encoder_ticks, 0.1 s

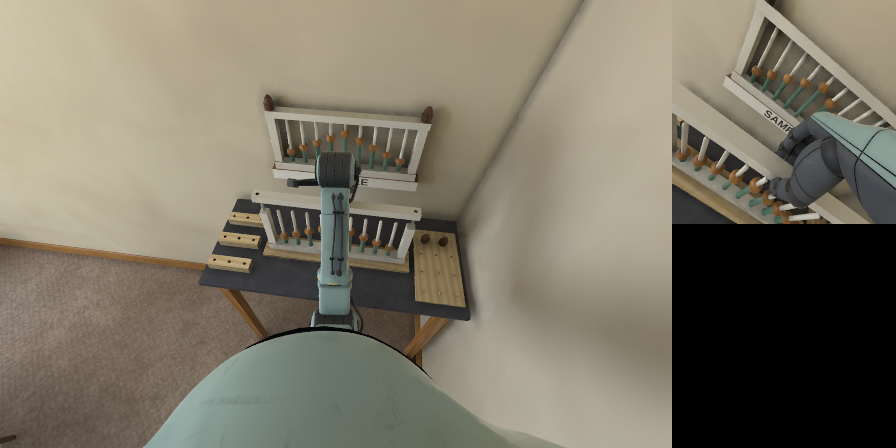R joints 10 24 118 -4 -106 4, 633 -96 1088, -1 0 -100, 96 -29 -1, 25, tips 19 34 148, 31 77 150, 8 78 150, -14 51 67. Torso joints 715. Base. Head -9 53. Camera 105 -12 1687, 60 -10 -79, -16 -99 0
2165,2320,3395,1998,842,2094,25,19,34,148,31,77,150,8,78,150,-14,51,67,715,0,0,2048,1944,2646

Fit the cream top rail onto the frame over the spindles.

2166,2310,3388,1999,864,2095,10,22,51,144,30,68,147,7,69,146,-14,51,67,715,0,0,2048,1945,2647
